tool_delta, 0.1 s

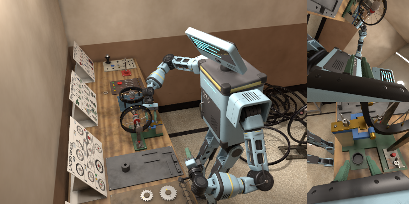R -27 1119 1355, 10 77 -63, -95 -11 -29, 50. L 174 974 916, -14 -5 99, -40 -91 -10, 21. Base. Camera 1166, -1 58 82, 100 1 0

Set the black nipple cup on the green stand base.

R506501467500500500500 L500500500
